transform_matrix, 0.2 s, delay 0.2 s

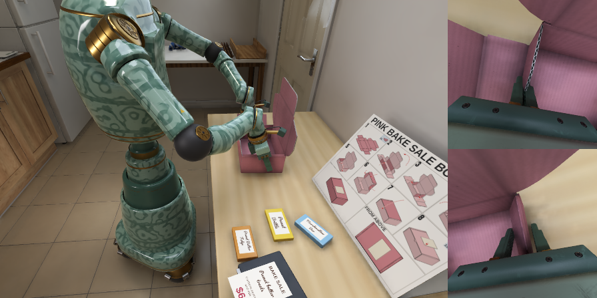R 502 -202 35, 37 -3 -93, -7 -100 1, 37. L 500 30 19, 29 -2 -96, -8 -100 0, 2. Base. Camera 258 -898 603, 9 82 -57, 100 -9 1
right matrix: 0.926 -0.071 0.370 0.502 -0.064 -0.997 -0.033 -0.202 0.372 0.007 -0.928 0.035; gripper: 0.037
left matrix: 0.955 -0.077 0.288 0.500 -0.074 -0.997 -0.023 0.030 0.289 0.001 -0.957 0.019; gripper: 0.002
base: 0.000 0.000 0.000

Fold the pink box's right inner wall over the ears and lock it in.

right matrix: 0.924 -0.079 0.373 0.506 -0.057 -0.996 -0.070 -0.211 0.377 0.044 -0.925 0.029; gripper: 0.036
left matrix: 0.954 -0.077 0.291 0.501 -0.075 -0.997 -0.018 0.031 0.292 -0.005 -0.957 0.011; gripper: 0.000
